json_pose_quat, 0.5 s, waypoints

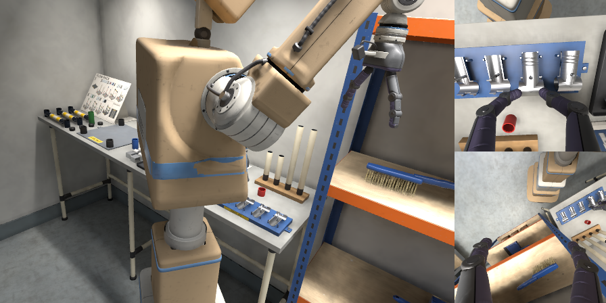R 364 -188 532, 0 0 -100, 0 100 0, 126, tips 0 -74 146, 0 74 147. L 281 287 75, 0 0 -100, -54 84 0, 28, tips 0 23 145, 0 -22 146. Base. Camera -172 -676 670, 35 85 -39, 94 -34 10
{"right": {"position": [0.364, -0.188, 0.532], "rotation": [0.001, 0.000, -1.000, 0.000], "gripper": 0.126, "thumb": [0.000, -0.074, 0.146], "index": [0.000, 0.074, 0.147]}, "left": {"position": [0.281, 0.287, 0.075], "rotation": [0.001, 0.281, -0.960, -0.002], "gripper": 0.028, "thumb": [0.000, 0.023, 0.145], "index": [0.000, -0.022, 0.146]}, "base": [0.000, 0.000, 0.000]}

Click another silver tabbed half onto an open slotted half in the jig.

{"left": {"position": [0.281, 0.287, 0.072], "gripper": 0.013, "thumb": [0.000, 0.009, 0.141], "index": [0.000, -0.002, 0.138]}}
